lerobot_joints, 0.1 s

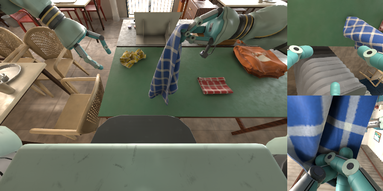R joints 91 67 -78 118 -24 44 38, 414 -108 1250, 4 100 -4, -88 5 47, 30, tips 0 19 134, -5 -21 135, 28 0 130. L joints 115 56 -97 111 -80 88 -18, 431 180 1129, -1 -50 -87, 71 -62 35, 80, tips 0 48 147, 41 -24 147, -42 -24 147. Torso joints 369. Base. Head 0 58. Camera 94 0 1389, 53 0 -85, 0 -100 0
{"right_j1.pos": 91.0, "right_j2.pos": 66.6, "right_j3.pos": -77.6, "right_j4.pos": 118.3, "right_j5.pos": -23.8, "right_j6.pos": 44.0, "right_j7.pos": 38.5, "right_grip.pos": 21, "right_thumb_x.pos": 0.0, "right_thumb_y.pos": 19.2, "right_thumb_z.pos": 133.6, "right_index_x.pos": -4.6, "right_index_y.pos": -21.4, "right_index_z.pos": 135.1, "right_middle_x.pos": 27.6, "right_middle_y.pos": 0.5, "right_middle_z.pos": 129.6, "left_j1.pos": 115.3, "left_j2.pos": 56.5, "left_j3.pos": -97.2, "left_j4.pos": 110.7, "left_j5.pos": -79.9, "left_j6.pos": 87.8, "left_j7.pos": -17.7, "left_grip.pos": 56, "left_thumb_x.pos": 0.0, "left_thumb_y.pos": 47.7, "left_thumb_z.pos": 146.7, "left_index_x.pos": 41.3, "left_index_y.pos": -23.7, "left_index_z.pos": 146.6, "left_middle_x.pos": -41.7, "left_middle_y.pos": -24.1, "left_middle_z.pos": 146.7, "t1.pos": 369.4, "forward.pos": 0.0, "left.pos": 0.0, "turn_left.pos": 0.0, "pan.pos": 0.0, "tilt.pos": 58.0}

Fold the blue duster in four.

{"right_j1.pos": 91.0, "right_j2.pos": 66.6, "right_j3.pos": -77.6, "right_j4.pos": 118.3, "right_j5.pos": -23.8, "right_j6.pos": 44.0, "right_j7.pos": 38.5, "right_grip.pos": 34, "right_thumb_x.pos": 0.0, "right_thumb_y.pos": 24.3, "right_thumb_z.pos": 128.6, "right_index_x.pos": -31.7, "right_index_y.pos": -18.2, "right_index_z.pos": 115.1, "right_middle_x.pos": 30.4, "right_middle_y.pos": -17.3, "right_middle_z.pos": 118.5, "left_j1.pos": 115.3, "left_j2.pos": 56.5, "left_j3.pos": -97.2, "left_j4.pos": 110.7, "left_j5.pos": -79.9, "left_j6.pos": 87.8, "left_j7.pos": -17.7, "left_grip.pos": 57, "left_thumb_x.pos": 0.0, "left_thumb_y.pos": 47.9, "left_thumb_z.pos": 146.8, "left_index_x.pos": 41.7, "left_index_y.pos": -23.8, "left_index_z.pos": 146.7, "left_middle_x.pos": -42.1, "left_middle_y.pos": -24.2, "left_middle_z.pos": 146.7, "t1.pos": 369.4, "forward.pos": 0.0, "left.pos": -0.2, "turn_left.pos": 0.0, "pan.pos": -0.2, "tilt.pos": 57.9}
